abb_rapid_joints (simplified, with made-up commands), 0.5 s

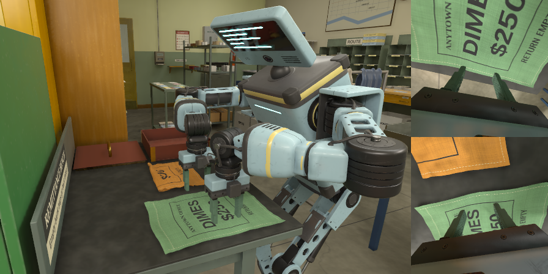R joints 119 4 -95 88 -90 85 -10, 464 57 53, -1 0 -100, -100 -7 1, 62. L joints 116 56 -91 118 86 -87 -24, 448 256 54, -1 0 -100, -100 -6 1, 62. Torso joints 365. Base. Camera 734 831 468, -34 -89 -29, -93 36 1
T_ROB_R: MoveAbsJ [119.4,3.9,-95.2,88.2,-90.0,84.9,-9.9], v10, fine, tool0;
T_ROB_R: g_MoveTo 62.1;
T_ROB_L: MoveAbsJ [116.0,56.3,-91.2,118.1,86.5,-87.5,-24.5], v10, fine, tool0;
T_ROB_L: g_MoveTo 61.5;
Set_torso [364.5];
Set_base [0.0,0.0,0.0];

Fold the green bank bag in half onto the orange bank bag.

T_ROB_R: MoveAbsJ [115.7,4.4,-98.1,88.1,-94.0,81.5,-9.1], v100, fine, tool0;
T_ROB_L: MoveAbsJ [111.3,54.9,-93.0,116.0,81.8,-83.7,-25.3], v100, fine, tool0;
Set_base [0.0,-0.2,0.0];
